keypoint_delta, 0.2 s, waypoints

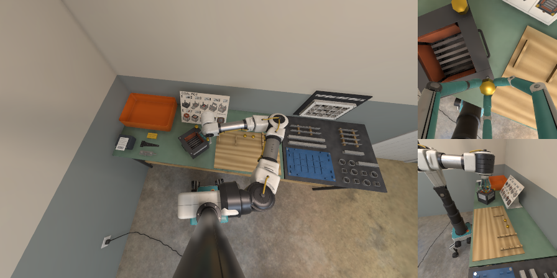R -10 983 411, -1 100 0, 98 1 -21, 25, tips 0 -18 199, 17 9 199, -17 9 199. Base. Camera 1975, 0 92 39, 100 0 0

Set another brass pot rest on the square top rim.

R500528499515500495486499505t500511496i486491495m516491494 B500500500
